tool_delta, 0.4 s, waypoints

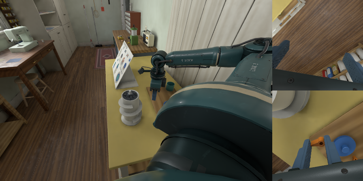R 99 393 454, 0 100 1, 24 0 97, 27. L -342 -2 96, 0 100 0, -64 0 -77, 110. Base. Head -50 38. Camera 1342, 0 62 79, 100 0 0

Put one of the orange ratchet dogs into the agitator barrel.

R603444405501499473495 L500500500 B500500500 E501500
